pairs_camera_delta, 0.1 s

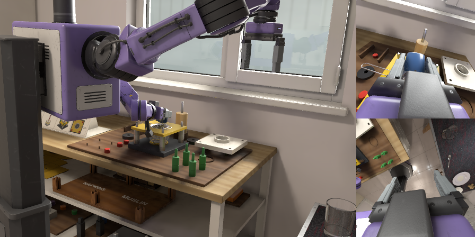R 238 -151 1044, -4 97 24, 69 20 -70, 94. L -66 -22 1541, 39 4 92, 91 14 -39, 54. Base. Camera 515, 4 -97 -24

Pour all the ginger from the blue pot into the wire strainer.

R: position x=+0 y=+0 z=+0 | L: position x=-2 y=-1 z=-5 rotation rx=+5.6 ry=+0.8 rz=-2.2 grip=-10 | base forward=+0 left=+0 turn_left=+0.0
